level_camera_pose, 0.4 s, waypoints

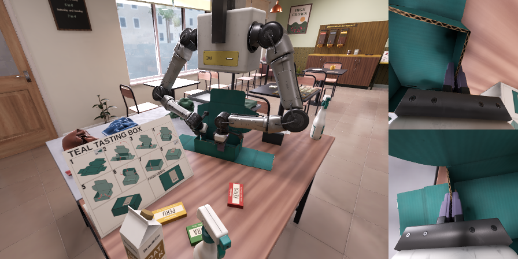R 44 536 1044, 30 76 57, 89 -1 -46, 2. L 139 542 859, 0 100 1, -46 0 -89, 3. Base. Camera 613, -1 44 90, 100 3 0
R511634511530576557589499454002 L535636465500600501454500411003 B500500500

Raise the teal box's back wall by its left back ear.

R511636510529579554588500453000 L535636465501600501453501412000
